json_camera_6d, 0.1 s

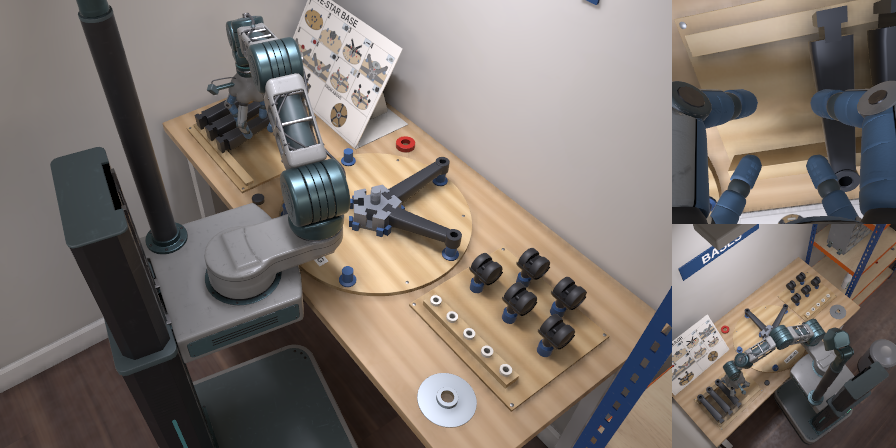R -214 -268 1663, 1 69 73, 35 -69 64, 68, tips 0 -43 158, 43 0 157, 0 43 157, -43 0 157. Base. Camera 1130, -1 -68 -73
{"arm": {"position": [-0.214, -0.268, 1.663], "rotation": [-0.938, -0.244, 0.245, 0.346, -0.686, 0.640], "gripper": 0.068, "thumb": [0.000, -0.043, 0.158], "index": [0.043, 0.000, 0.157], "middle": [0.000, 0.043, 0.157], "ring": [-0.043, 0.000, 0.157]}, "base": [0.000, 0.000, 0.000]}

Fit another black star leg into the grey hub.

{"arm": {"position": [-0.251, -0.284, 1.690], "rotation": [-0.971, -0.167, 0.170, 0.238, -0.715, 0.658], "gripper": 0.068, "thumb": [0.000, -0.043, 0.158], "index": [0.043, 0.000, 0.157], "middle": [0.000, 0.043, 0.157], "ring": [-0.044, 0.000, 0.157]}, "base": [0.000, 0.000, 0.000]}
